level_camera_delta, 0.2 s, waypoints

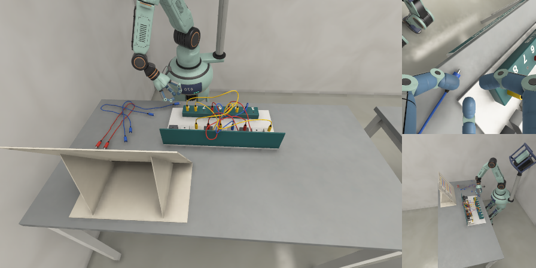R -148 630 844, 59 81 -3, 35 -29 -89, 30, tips 0 -22 132, 20 12 133, -20 11 132. Base. Camera 688, -2 74 67, 100 2 0

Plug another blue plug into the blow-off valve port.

R489487497500503500495t500502499i496498498m504498498 B500500500
